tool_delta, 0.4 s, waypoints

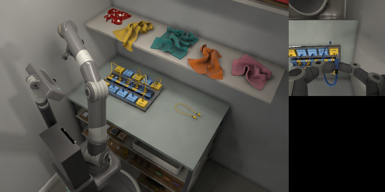R -392 1040 1219, 7 98 16, -80 -4 59, 5, tips 0 -15 157, 30 126 156, 0 13 159, -30 120 161. Base. Camera 1381, 0 74 67, 100 0 0

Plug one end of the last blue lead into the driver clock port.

R486469517503486519495t500513493i500500500m500479488r500503497 B500500500
